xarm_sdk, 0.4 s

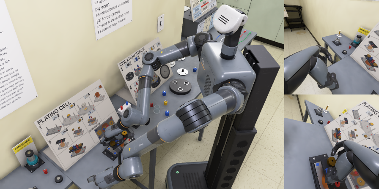R 590 85 57, 1 0 -100, 100 -4 1, 22, tips 17 20 108, 26 73 109, 6 44 75, -13 41 66. L 637 308 130, 24 -60 -77, -86 -49 12, 23, tips 17 -19 108, 26 -73 109, 6 -44 75, -13 -41 67. Base. Camera 505 948 1167, -6 -74 -67, -100 8 0
right.set_servo_cartesian([589.8, 85.4, 57.2, 179.6, 0.1, 87.8])
right.set_gripper_position(196)
right.move_thumb(16.8, 19.6, 107.8)
right.move_index(26.3, 72.8, 109.2)
right.move_middle(5.6, 43.6, 74.7)
right.move_ring(-13.1, 40.5, 66.4)
left.set_servo_cartesian([636.6, 308.4, 129.6, 171.3, -39.0, -54.6])
left.set_gripper_position(205)
left.move_thumb(17.4, -18.8, 107.5)
left.move_index(26.4, -73.3, 109.3)
left.move_middle(5.6, -43.6, 74.6)
left.move_ring(-13.1, -40.6, 66.9)
base.move(0.0, 0.0, 0.0)

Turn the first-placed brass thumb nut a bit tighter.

right.set_servo_cartesian([590.3, 86.1, 57.2, 179.7, 0.2, 89.9])
right.set_gripper_position(171)
right.move_thumb(17.8, 22.6, 107.8)
right.move_index(26.3, 69.8, 109.2)
right.move_middle(5.6, 43.9, 74.5)
right.move_ring(-13.3, 40.5, 66.5)
left.set_servo_cartesian([636.7, 308.9, 129.4, 171.3, -39.0, -54.6])
left.move_thumb(17.5, -18.7, 107.5)
left.move_index(26.6, -73.3, 109.2)
left.move_middle(5.6, -44.2, 74.3)
left.move_ring(-13.2, -40.6, 67.0)
